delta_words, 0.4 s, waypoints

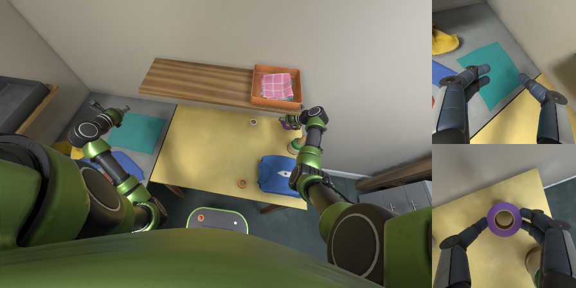R 432 820 551, 15 94 31, 90 0 -43, 50, tips 0 -34 145, 12 34 146, -12 32 146. L -440 599 452, -32 71 63, 77 -20 61, 47, tips 0 33 145, 12 -31 146, -12 -32 147. Base. Camera 869, 0 89 46, 100 0 0

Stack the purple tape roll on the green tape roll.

R right 25 up 116 near 62 cw 3 close 15t500515497i500487497m500488497 L right 0t500500500i500500500m500500500 B500500500
